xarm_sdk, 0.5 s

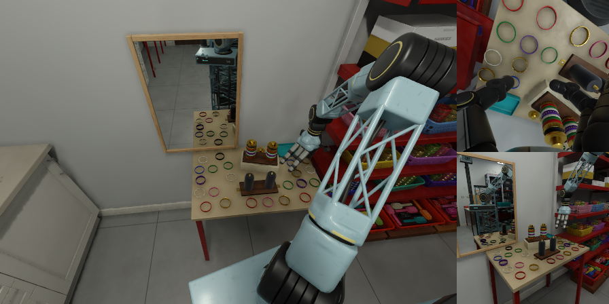R 556 -441 186, -1 3 -100, -19 98 3, 60, tips 0 -44 170, 30 124 157, 0 39 168, -30 124 157. Base. Camera 17 176 956, 66 -24 -71, -34 -94 0
arm.set_servo_cartesian([556.3, -441.5, 185.9, 178.4, -0.4, -169.1])
arm.set_gripper_position(333)
arm.move_thumb(0.0, -44.1, 170.3)
arm.move_index(30.3, 124.3, 157.3)
arm.move_middle(0.0, 38.8, 168.1)
arm.move_ring(-30.3, 124.3, 157.3)
base.move(0.0, 0.0, 0.0)

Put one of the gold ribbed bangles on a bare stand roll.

arm.set_servo_cartesian([574.8, -460.6, 129.0, 179.0, -0.1, -165.7])
arm.set_gripper_position(330)
arm.move_thumb(0.0, -42.2, 165.7)
arm.move_index(30.3, 125.2, 156.7)
arm.move_middle(0.0, 40.3, 167.9)
arm.move_ring(-30.3, 125.2, 156.7)
